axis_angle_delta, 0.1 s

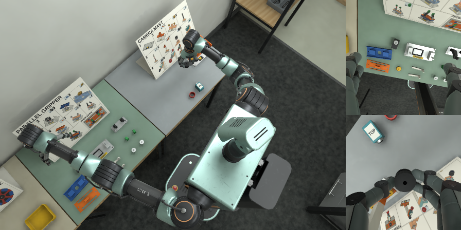R 469 -467 170, 0 0 -100, 77 64 0, 23, tips 0 -20 145, 12 21 146, -12 20 147. L 694 318 306, 0 0 -100, 0 -100 0, 126, tips 0 75 145, 12 -74 147, -12 -74 147. Base. Camera 156 247 1434, 16 -30 -94, -84 -54 3

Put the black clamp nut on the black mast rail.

right position: 0.6 -4.6 2.1; rotation: -0.03 0.00 1.00 22.0; gripper: 0.9; thumb: 0.0 2.8 -1.4; index: 0.0 -2.2 -0.9; middle: 0.0 -2.3 -0.9
left position: 0.0 0.0 0.0
base: 0.0 0.0 0.0
